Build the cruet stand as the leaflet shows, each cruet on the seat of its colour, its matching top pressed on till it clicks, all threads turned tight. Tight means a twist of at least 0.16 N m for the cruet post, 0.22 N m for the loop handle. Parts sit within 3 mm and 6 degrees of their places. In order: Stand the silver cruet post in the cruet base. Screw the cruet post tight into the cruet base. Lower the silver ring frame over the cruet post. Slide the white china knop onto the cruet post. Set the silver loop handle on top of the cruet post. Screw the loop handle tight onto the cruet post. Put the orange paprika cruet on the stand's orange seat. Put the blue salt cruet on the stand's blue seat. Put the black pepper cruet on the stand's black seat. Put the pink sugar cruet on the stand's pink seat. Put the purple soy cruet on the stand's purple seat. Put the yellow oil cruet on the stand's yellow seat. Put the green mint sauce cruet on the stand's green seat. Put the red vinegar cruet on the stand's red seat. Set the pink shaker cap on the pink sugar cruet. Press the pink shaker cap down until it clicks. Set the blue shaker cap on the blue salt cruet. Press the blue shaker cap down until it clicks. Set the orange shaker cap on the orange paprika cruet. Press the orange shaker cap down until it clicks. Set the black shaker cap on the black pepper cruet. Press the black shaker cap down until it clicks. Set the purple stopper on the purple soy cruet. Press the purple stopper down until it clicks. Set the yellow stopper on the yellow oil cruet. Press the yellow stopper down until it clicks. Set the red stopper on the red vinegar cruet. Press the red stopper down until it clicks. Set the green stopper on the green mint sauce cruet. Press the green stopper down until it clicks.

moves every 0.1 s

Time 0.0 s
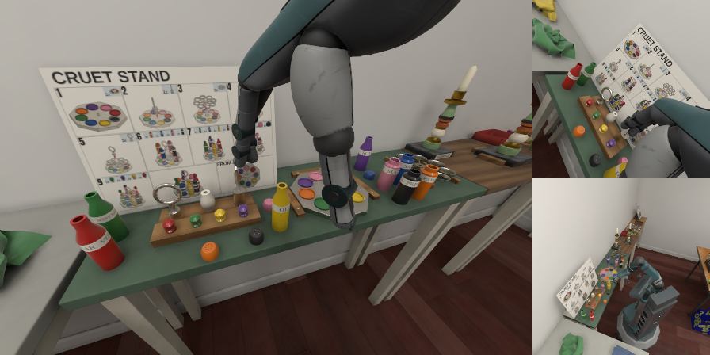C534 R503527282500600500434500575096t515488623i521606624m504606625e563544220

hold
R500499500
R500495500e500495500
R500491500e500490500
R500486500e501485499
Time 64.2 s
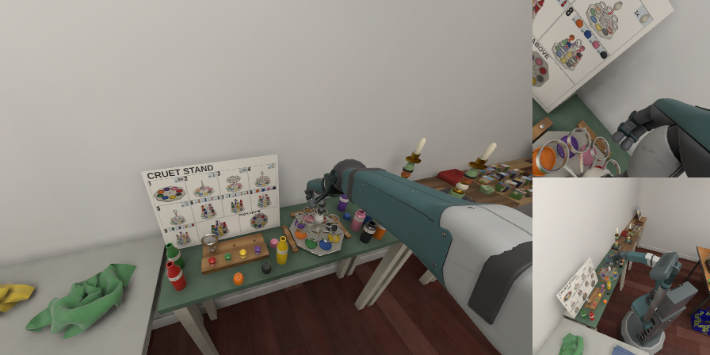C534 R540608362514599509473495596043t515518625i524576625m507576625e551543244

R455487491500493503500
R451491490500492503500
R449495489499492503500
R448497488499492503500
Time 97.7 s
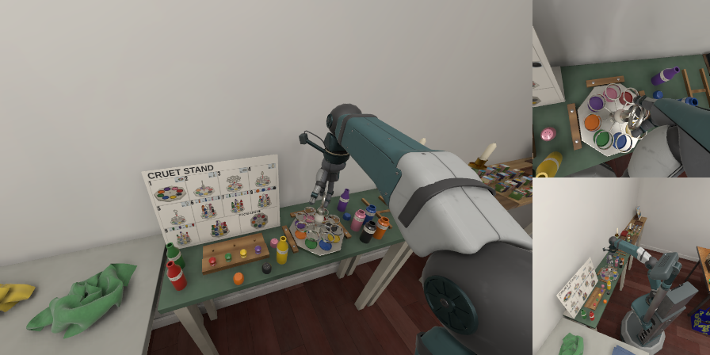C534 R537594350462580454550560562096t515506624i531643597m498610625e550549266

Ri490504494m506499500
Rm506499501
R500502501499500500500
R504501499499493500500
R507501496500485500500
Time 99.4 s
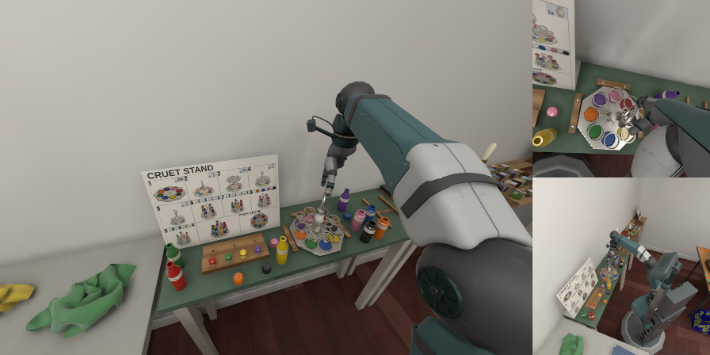C534 R543582347480580443527560575096t515506624i527641600m504607626e551550269

R509488501503501500500
R520489502506502500500i498460513m501488500
R530494504509502500500t500503500i499481502m501487500
R540503505511503499500i500487500m500488500
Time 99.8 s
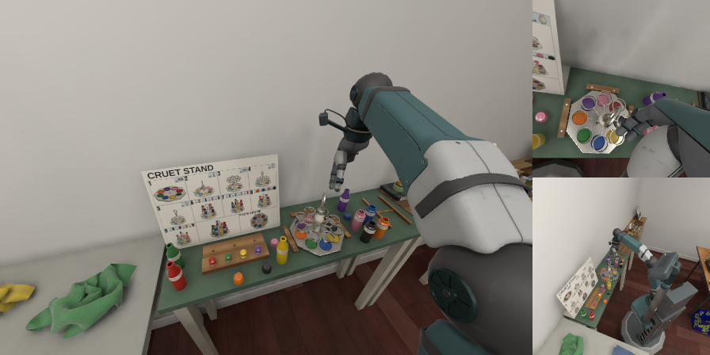C534 R550578349479584451529554579063t515510625i524586625m506589625e553549266

R546511505512503498500t500505500i500490500m500488500
R548518506513503497500t500507500i500495500m500495500
R547522507514503496500t500502500i500497500m500495500
R546526507513502495500t500503500m500496500
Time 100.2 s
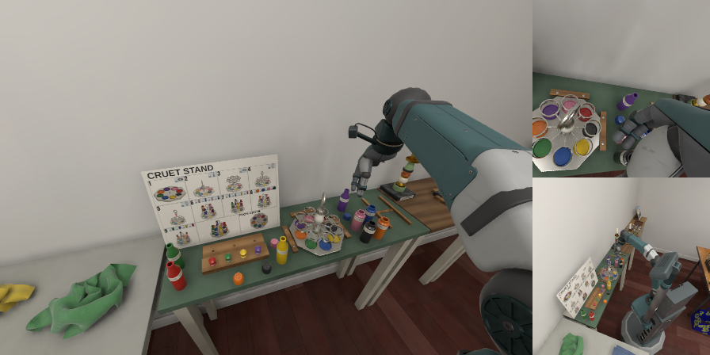C534 R569586352480593468535537586048t515516625i524577625m506579625e556546257

R546528507512502494500i500498500m500499500
R545530507512502494500t501510498i500494499m500496499
R543531507512502493500t500504499i500497500m500498500
R542533507511501493500t499500500i500501500m500499500
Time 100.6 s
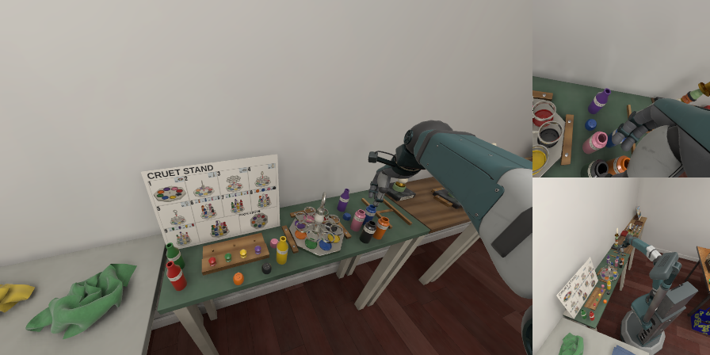C534 R586596356487598483539521590039t515520624i524573625m506576625e558545253

R541534508510501493500t500496501
R537534507509501493500
R531533506508501493500t500499500
R521529504505500495500
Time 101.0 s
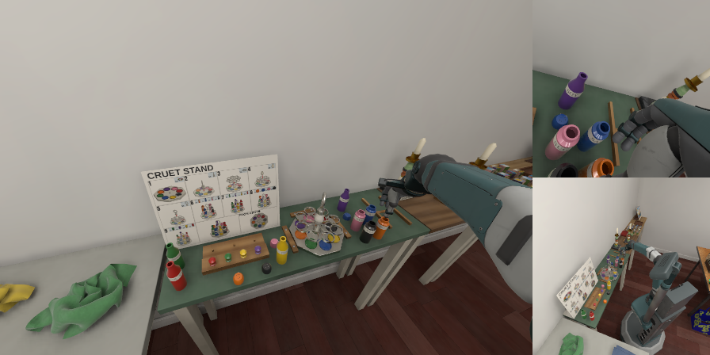C534 R603612360497600497542503591043t515518625i524575625m506575625e560545253

R512522502503500497500
R505512501
hold
hold
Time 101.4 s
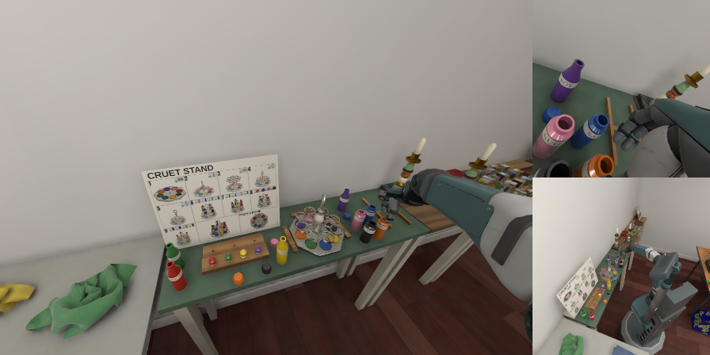C534 R606618361500600500542500591043t515518624i524575625m506575625e561546255

hold
hold
hold
R500500499
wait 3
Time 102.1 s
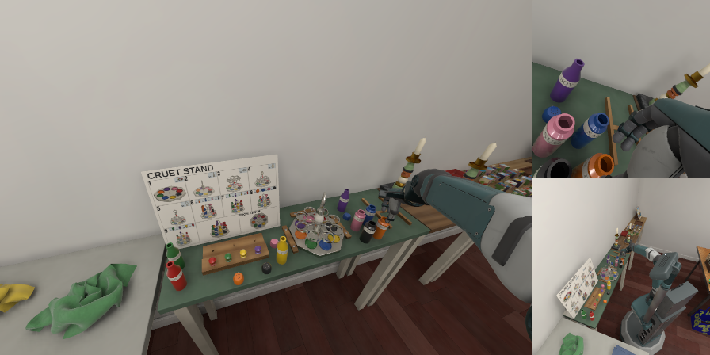C534 R606618360500600500542500591043t515518624i524575625m506575625e561546254

R501506500
R501513500
R500518500
R500520499
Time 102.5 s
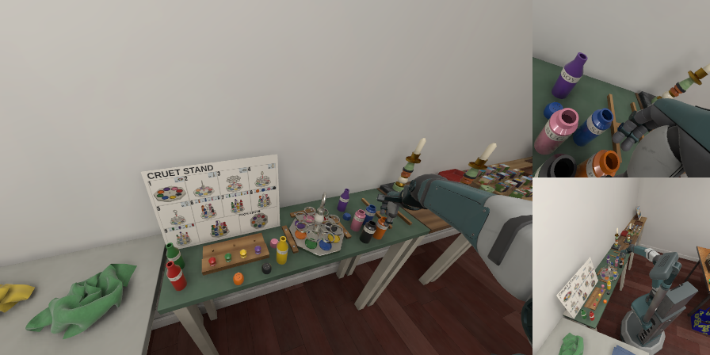C534 R607623360500600500542500591043t515518624i524575625m506575625e562546256

R500518500
R500514500
R500508500
hold
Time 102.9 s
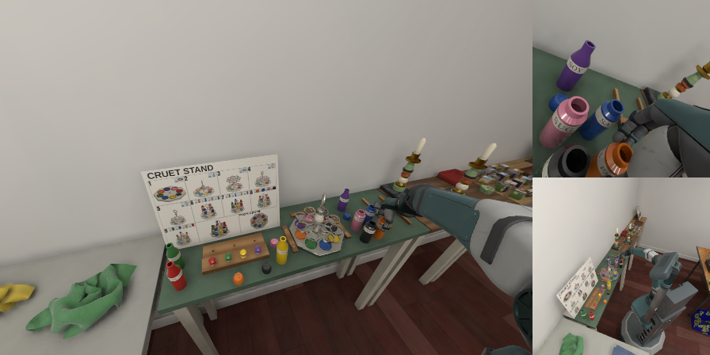C534 R607629360500600500542500591043t515518624i524575625m506575625e563546257

hold
hold
Rt500505500i500495500m500496500
hold
Rt500505500m500496500
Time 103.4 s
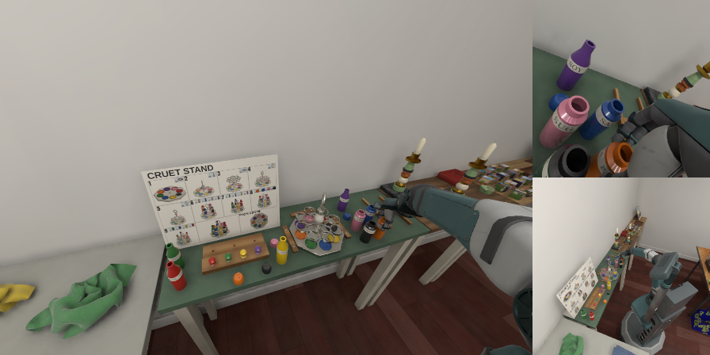C534 R607629360500600500542500591035t515522624i524571625m506572625e563546257

Rt500504500i500495500m500496500
Rt500504500m500496500
Rt500501500i500495500m500496500
Rt500503500i500499500m500499500
Rt501510498i499497499m500497499
Rt501516496i499495498m500495498
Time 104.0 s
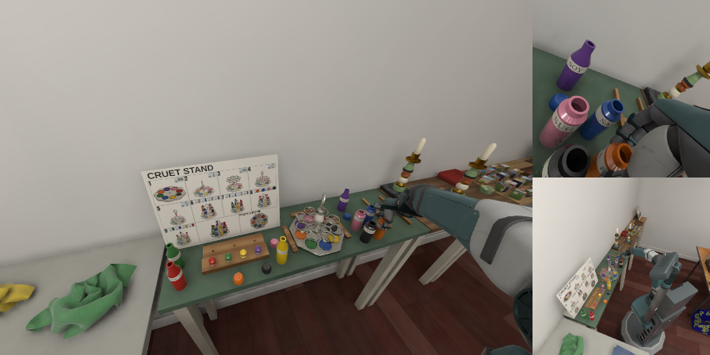C534 R607629360500600500542500591030t515524625i524568625m506569625e563546257

Rt501516496i499494498m500494498
R500494500t501516496i499491498m500492497
R500484500
R498472501
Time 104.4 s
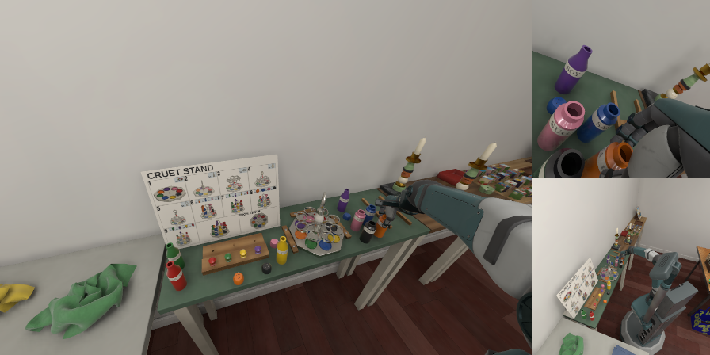C534 R606625360500600500542500591028t515525624i524568625m506569625e562546256

R494460504500499500500i499492498
R487453507500497500500
R479452509500495500500
R472454509500494500500
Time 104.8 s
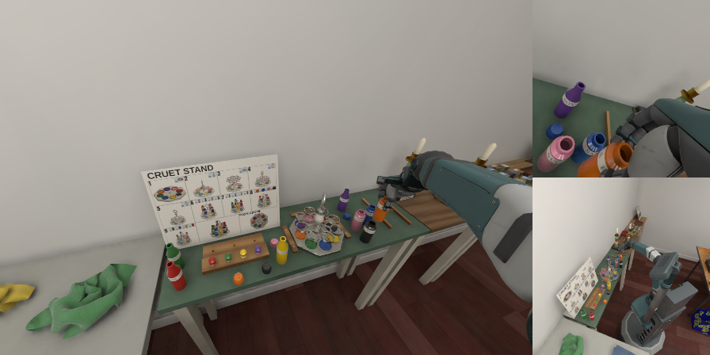C534 R600605363500600500537500593028t515525624i524568625m506569625e560545253

R466456507500493500500
R462460505500492500500
R458463503500492500500
R456465500500492500500
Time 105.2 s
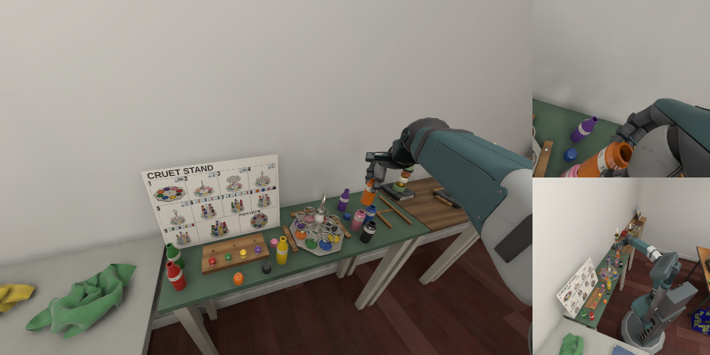C534 R584588365500600500526500597028t515525624i524568625m506569625e557544251

R454467497500491500500
R451471495500490500500
R449474493500490501500
R448479492500490501500
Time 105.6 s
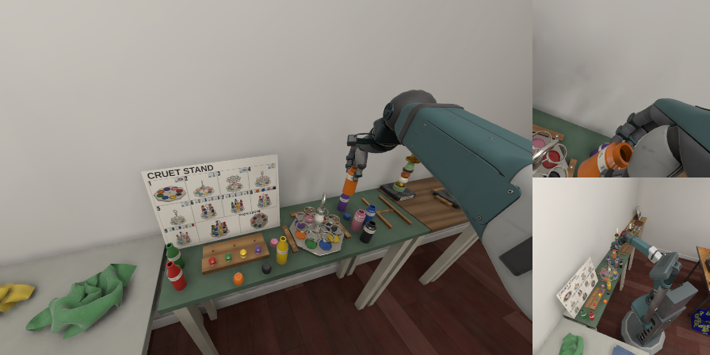C534 R564576362500600500512500599028t515525624i524568625m506569625e554543248

R447486491500489501500
R449495491500489500500
R454506493500490500500
R460519495500492501500
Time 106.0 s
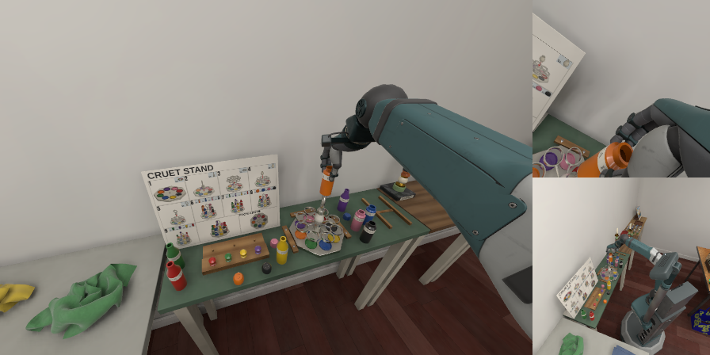C534 R544576359501600501496499600028t515525624i524568625m506569625e551543244

R466532497499493501500
R473542499500494500500
R480549501500496500500
R486551500500498501500
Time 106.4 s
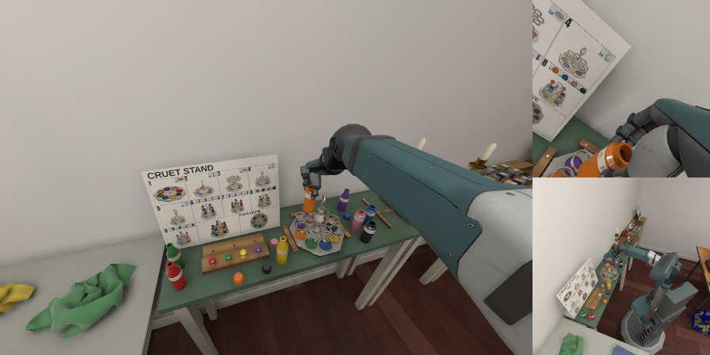C534 R534594359500600500489500599028t515525624i524568625m506569625e550543242

R492550501500499501500
R495542500500499500500
R498532500
R499519500
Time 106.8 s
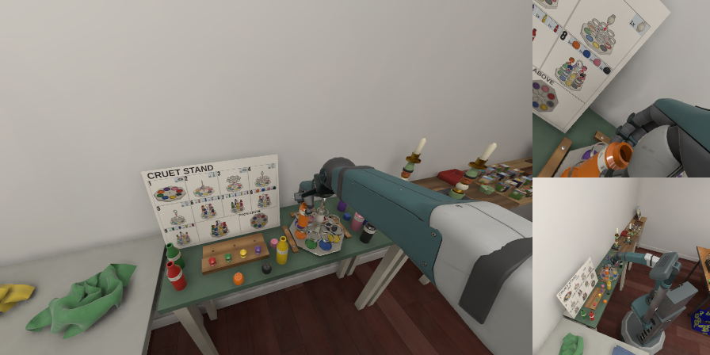C534 R533611359500600500488500599028t515525624i524568625m506569625e550543244

R500508500
hold
hold
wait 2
R500503500
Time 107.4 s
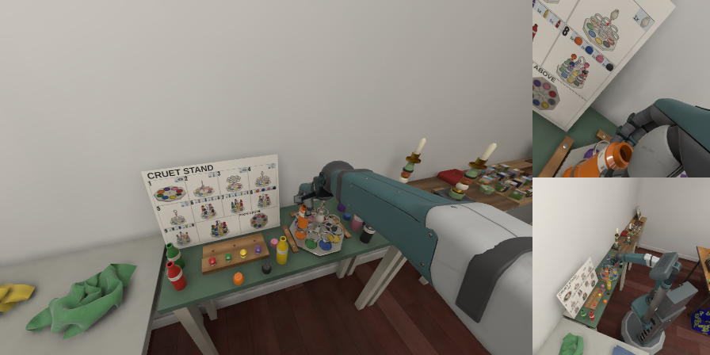C534 R533612359500600500488500599028t515525624i524568625m506569625e550543245

R500507500
R500510500
R500511500
R500515500
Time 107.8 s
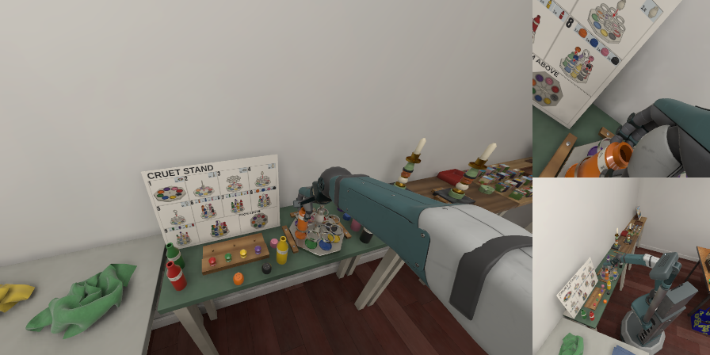C534 R532617359500600500488500599028t515525624i524568625m506569625e550543246

R500519500
R500520500
R500516500
R500512500
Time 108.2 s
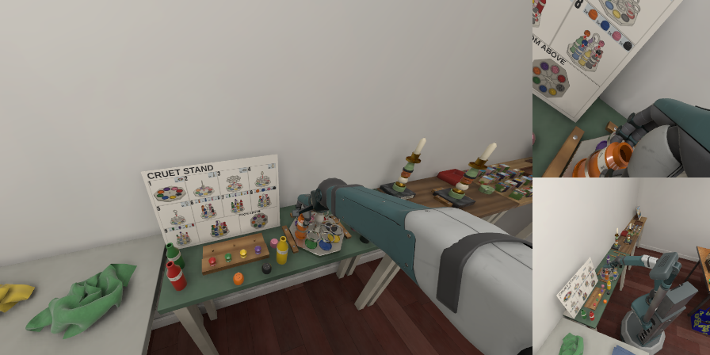C534 R532624359500600500488500599028t515525624i524568625m506569625e550543248

R500508500
R500504500
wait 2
Rt502512498i499494499m500494499
Rt501504500i500498500m500498500
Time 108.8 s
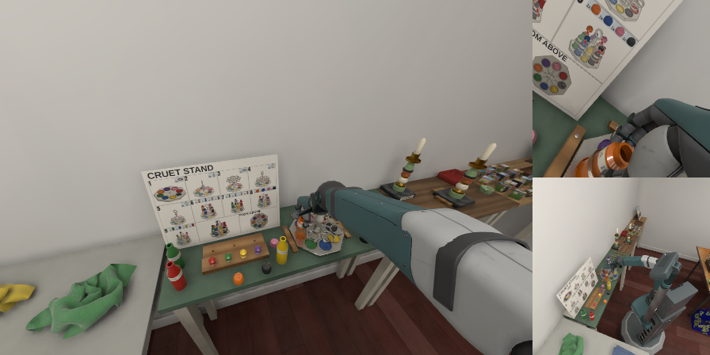C534 R532626359500600500488500599028t515525624i524568625m506569625e550544248

Rt500499500i500501500m500501500
Rt500497500i500503500m500503500
Rt500495500i500505500m500505500
R500501500t500494500i500507500m500507500
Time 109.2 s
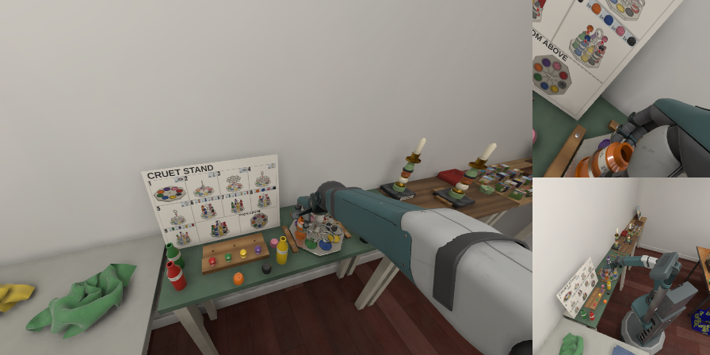C534 R532626359500600500488500599037t515521625i524572625m507573625e550544248

Rm500504500
Rt500498500i500503500
hold
hold
R500498500
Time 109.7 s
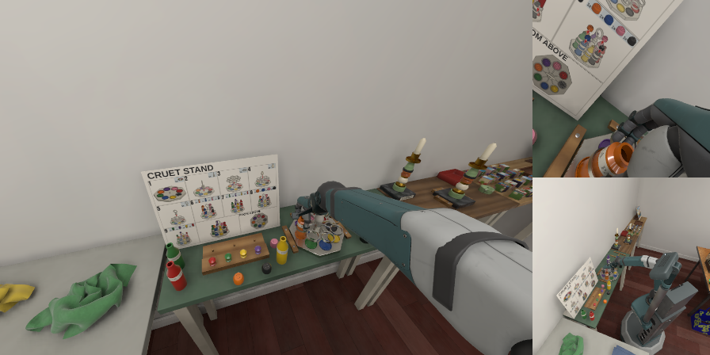C534 R532626359500600500488500599043t515518625i524576625m507576625e550544249

R500491500
R500483500
R500478500
R500475500
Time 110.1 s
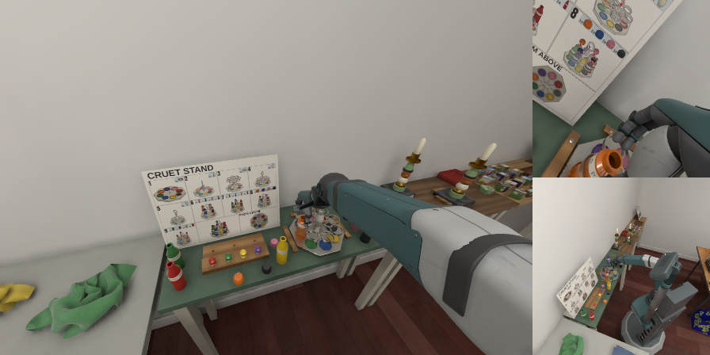C534 R532619359500600500488500599043t515518625i524576625m507576625e550543247

R502469500
R505463501500501500500
R511459504500503501500
R518459507500505501500
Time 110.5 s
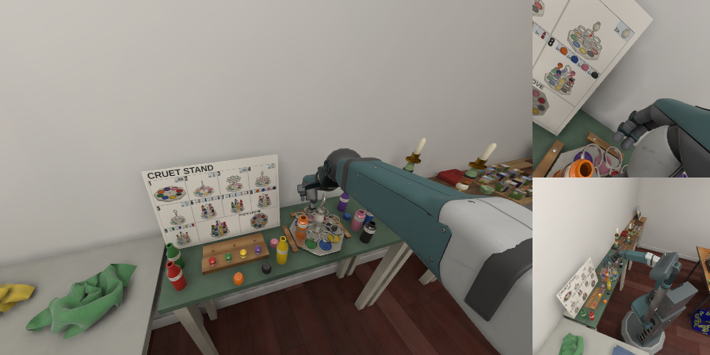C534 R536603360500600500491500600043t515518625i524576625m507576625e550543244

R526465510500507501500
R534473511500509501500
R542482513500511501500
R547490514500512501500
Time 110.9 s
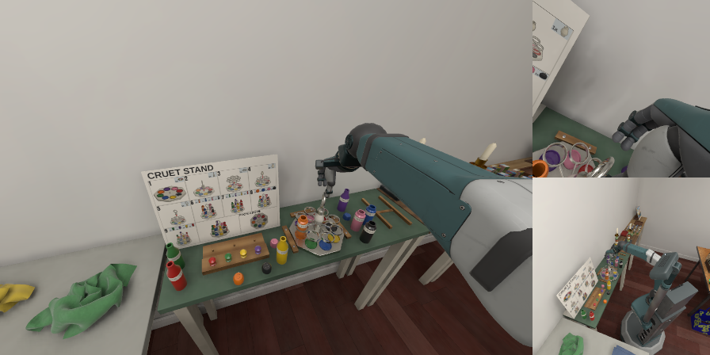C534 R550592365498600500505500600043t515518625i524576625m507576625e551543247

R551500514500512501500
R552506513501512501500
R552511511501512501500
R551515510500512501500
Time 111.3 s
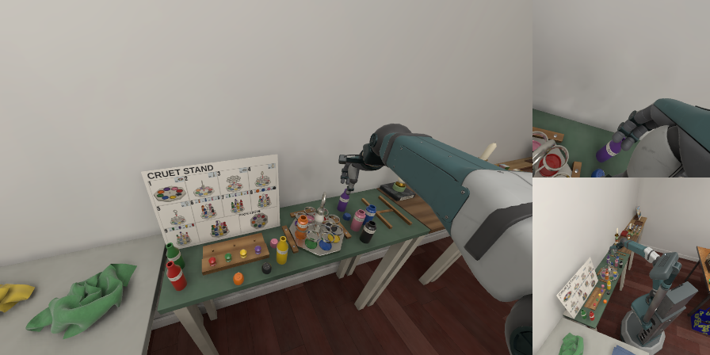C534 R571595371496600501523500597043t515518625i524576625m507576625e555545253

R550519510500512501500
R550523509501511501500
R548525508501510501500
R546527507501510501500
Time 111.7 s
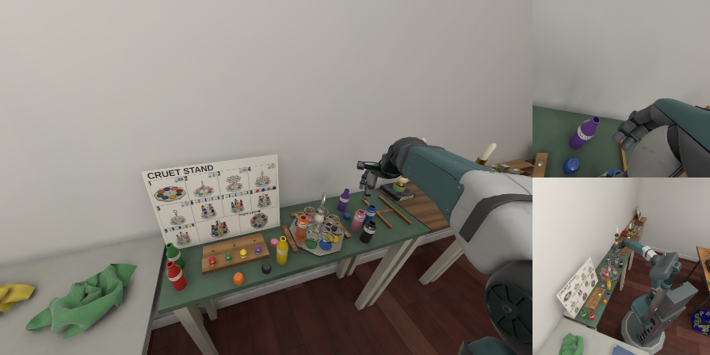C534 R591605375494600502538500592043t515518625i524576625m507576625e559547260

R540529506501509501500
R533529504501507501500
R522525502501504500500
R513520500500502500500
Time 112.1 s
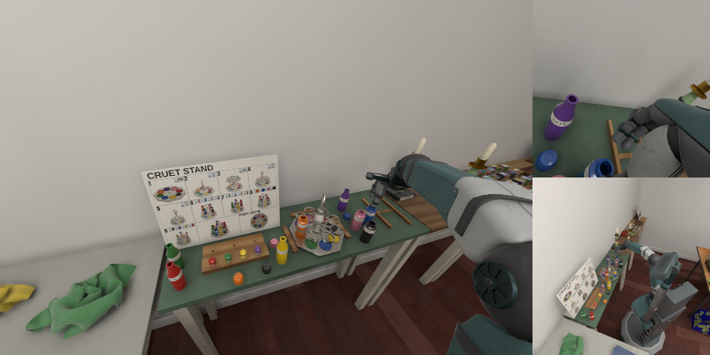C534 R602616377493600504547500588043t515518625i524576625m507576625e564550266

R506511499500501500500
hold
hold
hold
R500506500
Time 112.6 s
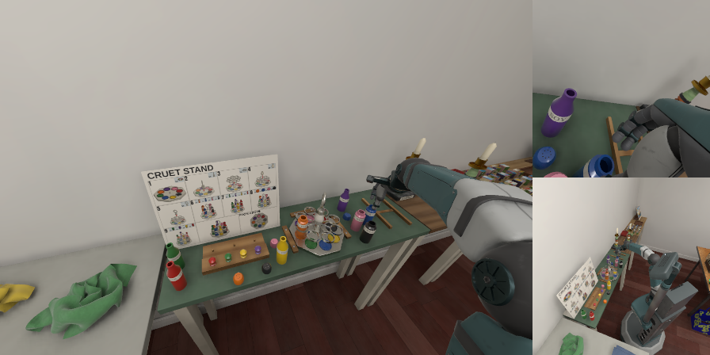C534 R604618376493600504547500588043t515518625i524576625m507576625e565550266

R500513500
R500519500
R500520500
R500518500
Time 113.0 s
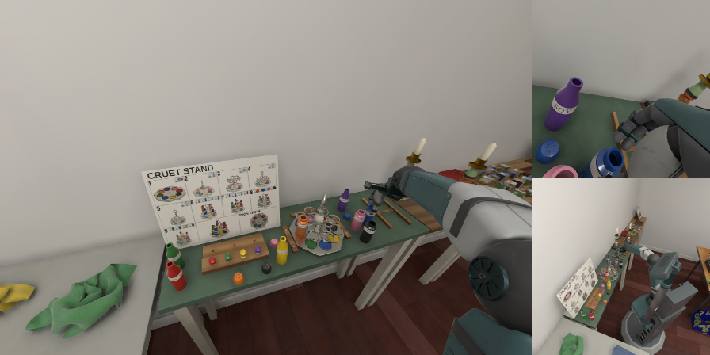C534 R603625376493600504547500588043t515518625i524576625m507576625e565551268

R500514500
R500508500
hold
hold
Rt500507500i500495500m500495500
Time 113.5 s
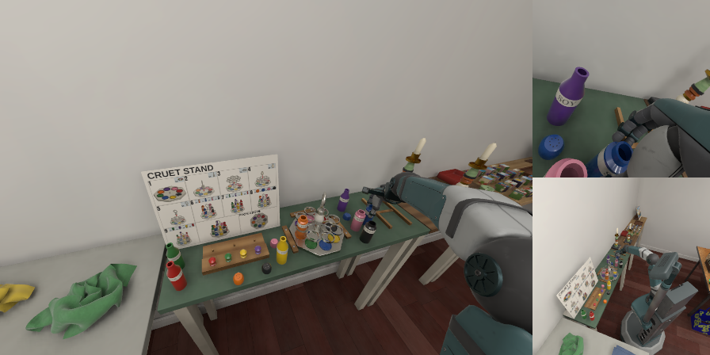C534 R603629377493600504547500588043t515518625i524576625m507576625e566551269

hold
Ri500495500m500495500
Rt500505500i500495500m500495500
Rt500505500i500495500m500495500
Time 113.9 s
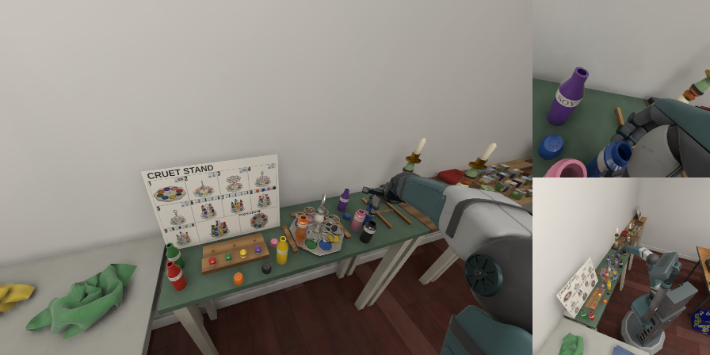C534 R603629377493600504547500588031t515524625i524570626m507570625e566551269

Rt500500499i500494500m499500500
Rt500506498i499498499m500498499
Rt501513496i499496498m500495498
R500498499t502516496i499495498m500494498
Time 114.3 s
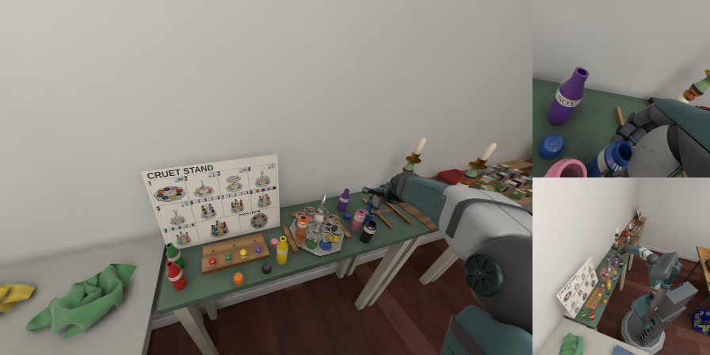C534 R603629376493600504547500588029t515525624i524569625m506570625e566551269

R500490499t501512498i499495499m500495499
R499478500m500495498
R498465499i499494499
R496456497m500494498
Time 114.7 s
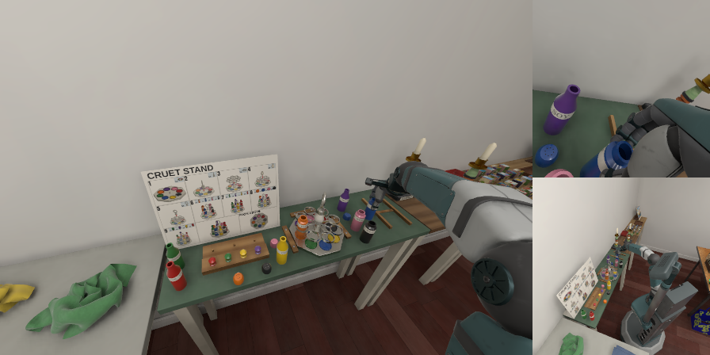C534 R603618376493600504547500588029t515526624i524569625m506570625e565550266

R490454493500499500500t501513496i499493498
R484458490500497500500t502515496i499492498m500493498
R475467485500496500500
R468476481500495500500
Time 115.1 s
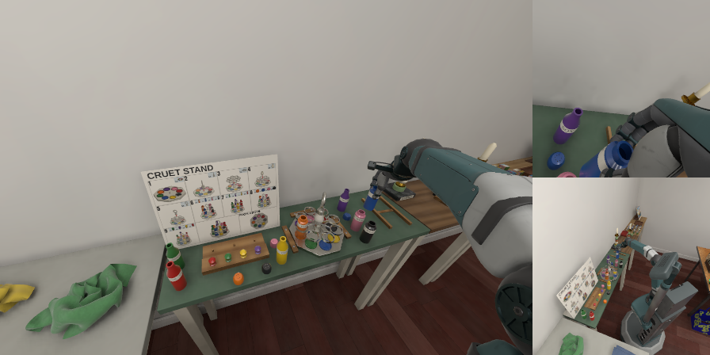C534 R595602371493600504543499590028t515526624i524569625m506570625e561547259

R460485476500494500500
R455492474500493500500
R452499473499492500500
R452505474499491500500
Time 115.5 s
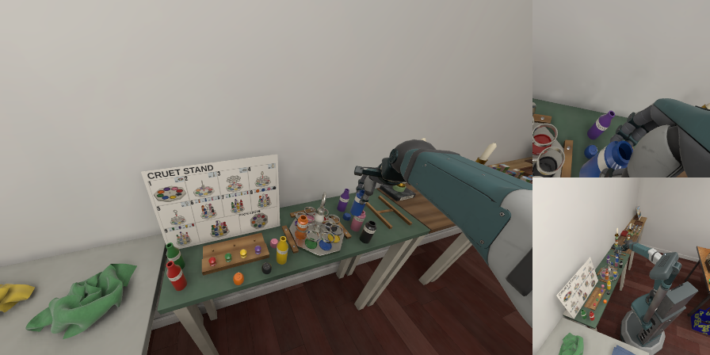C534 R576599360493600503533499594028t515526624i524569625m506570625e554543245

R451510474499491500500
R452513475499491501500
R457517478500491501500
R464521483500492500500
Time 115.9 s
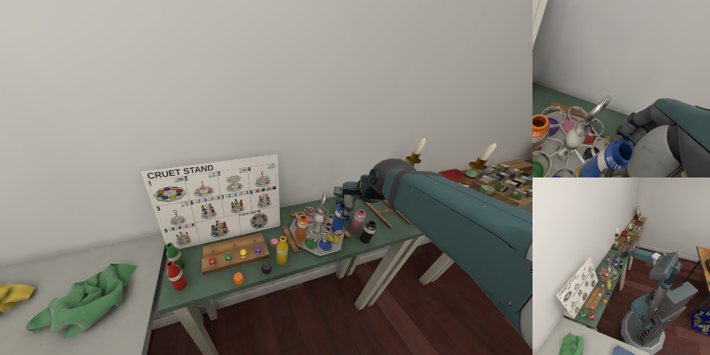C534 R558606350492600502520499598028t515526624i524569625m506570625e551542233

R476521489499495500500
R487518495499498501500
R494511499
hold
